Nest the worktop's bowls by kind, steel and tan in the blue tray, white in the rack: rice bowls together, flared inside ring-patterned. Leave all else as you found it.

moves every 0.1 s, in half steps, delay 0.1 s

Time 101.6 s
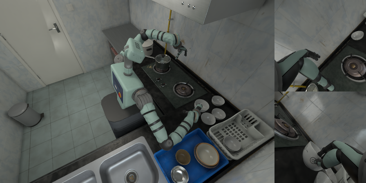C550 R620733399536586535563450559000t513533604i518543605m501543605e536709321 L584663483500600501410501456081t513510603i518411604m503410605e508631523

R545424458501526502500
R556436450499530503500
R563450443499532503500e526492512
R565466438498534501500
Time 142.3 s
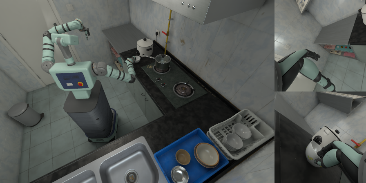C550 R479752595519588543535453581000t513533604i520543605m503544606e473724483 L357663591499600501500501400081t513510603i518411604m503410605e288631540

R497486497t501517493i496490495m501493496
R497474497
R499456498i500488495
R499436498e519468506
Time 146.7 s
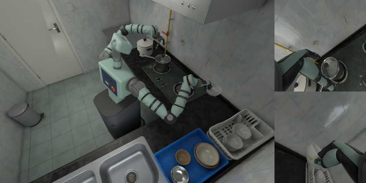C550 R627689402547588499588453498000t513534604i517545605m504544606e545698352 L554663520500600501421501439081t513510603i518411604m503410605e471631544

B510461446
B508466454
B507472461
B506478469
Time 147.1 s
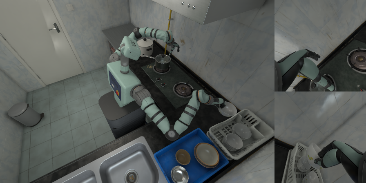C550 R631689366546588492587453485000t513534604i517545605m504544606e543698329 L577663493500600501413501451081t513510603i518411604m503410605e498631530

B505484478
B503490487
hold
hold
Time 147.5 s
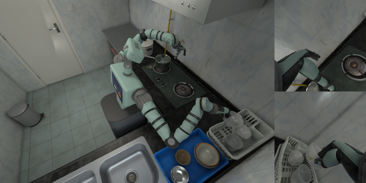C550 R631689354545588490586453481000t513534604i517545605m504544606e542697321 L583663484500600501411501455081t513510603i518411604m503410605e506631524

hold
hold
hold
hold
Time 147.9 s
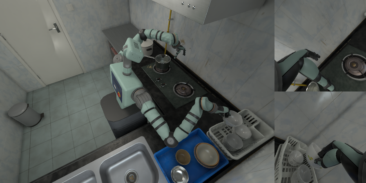C550 R631688355546588490586453481000t513534604i517545605m504544606e542698321 L582663485500600501411501455081t513510603i518411604m503410605e506631524

hold
hold
R496494501
R502494495
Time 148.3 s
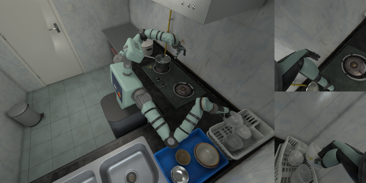C550 R631688355546588490586453481000t513534604i517545605m504544606e542698321 L582663485500600501411501455081t513510603i518411604m503410605e506631524

R510494488
R525498476499502498500
R540504464499506498500
R548520457500516500500
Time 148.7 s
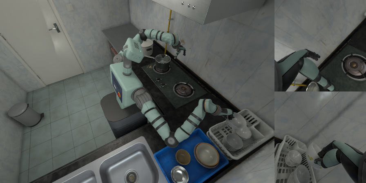C550 R637689349545588489586453479000t513534604i517545605m504544606e543697322 L583663485500600501411501455081t513510603i518411604m503410605e506631524

R550538456499526498500
R542556464499532498500t500521490i499482490
R531568474499532498500
R518572485499530498500
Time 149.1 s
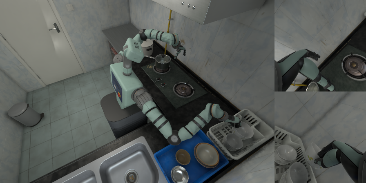C550 R647702341542589480580454461000t513534604i518544605m504544606e548701327 L583663485500600501411501455081t513510603i518411604m503410605e506631524

R508570493499526498500i498483492
R502552499499516498500
R498530501499508498500
R496512501
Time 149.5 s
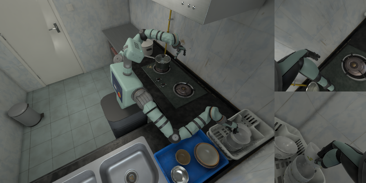C550 R649714339539588474574453451000t512534604i518544605m504545606e549708331 L583663485500600501411501455081t513510603i518411604m503410605e506631524

hold
hold
hold
R493506498497500497500
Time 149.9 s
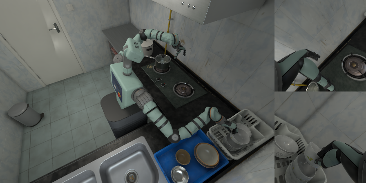C550 R649715339539588474573453451000t512534604i518544605m504545606e549708332 L583663485500600501411501455081t513510603i518411604m503410605e506631524

R492522495496500495500
R490536497497500491500e482514492
R491544499496498489500
R493540498497498491500
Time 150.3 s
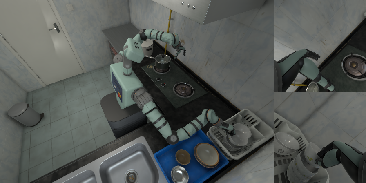C550 R648723338544585472571448452000t512534604i518544605m504545606e545712330 L583663485500600501411501455081t513510603i518411604m503410605e506632524

R496532499498500494500t503521490i498483491m500490494
R496520501
R496508501
R496502501m502491495
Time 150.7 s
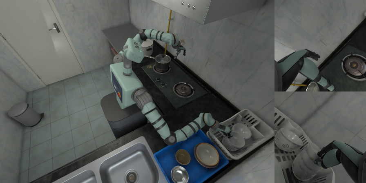C550 R648729338546584471570446453000t512533604i518543605m501544606e543714330 L583663485500600501411501455081t513510603i518411604m503410605e506632524

hold
hold
hold
R496496501t501512496i499492496m502496498
Rt501500500i500499500m500499500
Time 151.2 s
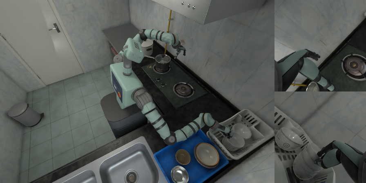C550 R648730338546584471570446453000t512533604i519544605m501544606e543715330 L583663485500600501411501455081t513510603i518411604m503410605e506632524

Rt500499500i500501500m500501500
Rt500498500i500501500m499501499
Rt500498500i500501499m500502499
Rt500497500i500502499m500502499
Rt500491500i500509499m500510499
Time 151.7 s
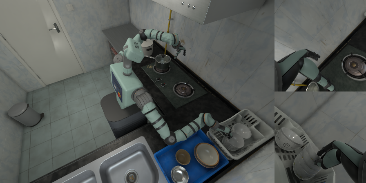C550 R648730338546584471570446453004t512530604i519547605m501547606e543715330 L583663485500600501411501455081t513510603i518411604m503410605e506632524

R496492501t500488500i500515499m501515499
R496488501t500491500i499514499
R496480501i499506500m502505500
R492468503i499500501
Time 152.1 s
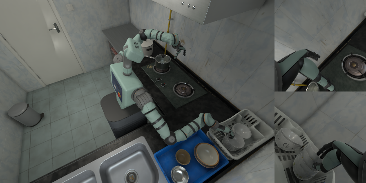C550 R648729338546584471570446453029t512520604i518561604m501561605e543714330 L582663485500600501411501455081t513510603i518411604m503410605e506632524

R488454507m502498500
R479442514e505484496
R470434522e505486496
R456434533t501500500e503498501
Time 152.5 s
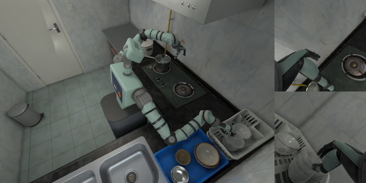C550 R645718340546584471569446453029t512519604i518560605m504560605e544712329 L583663485500600501411501455081t513510603i518411604m503410605e506631524

R443440544e502510506
R434454552e500520513
R430468553
R432478552
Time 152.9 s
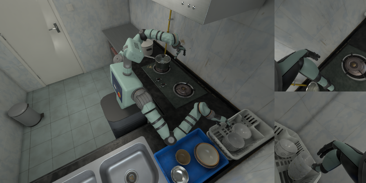C550 R632707350546584471569445453029t513519604i518560605m504560605e543716331 L582663485500600501411501455081t513510603i518411604m503410605e506631524

R438488548
R455496535
R471498521e501514515
R486498509
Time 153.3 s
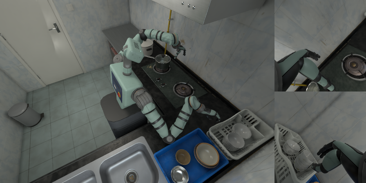C550 R621706359546584471569445453029t513519604i518560605m504560605e543722336 L582663485500600501411501455081t513510603i518411604m503410605e506631524

hold
R496498501
hold
hold
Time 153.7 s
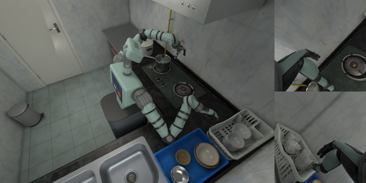C550 R620706360546584471569446453029t513519604i518560605m504560605e543723336 L583663485500600501411501455081t513510603i518411604m503410605e506631524

hold
hold
hold
hold
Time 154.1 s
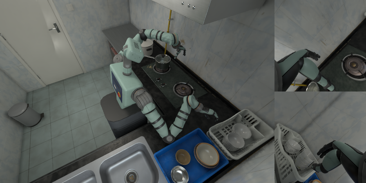C550 R620706360546584471570446453029t513519604i518560605m504560605e543723336 L582663485500600501411501455081t513510603i518411604m503410605e506631524

hold
hold
hold
hold
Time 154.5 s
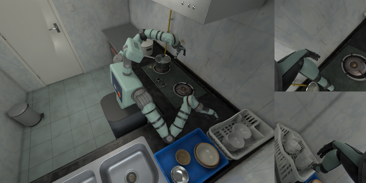C550 R620706360546584471570446453029t513519604i518560605m504560605e543723336 L582663485500600501411501455081t513510603i518411604m503410605e506631524

done
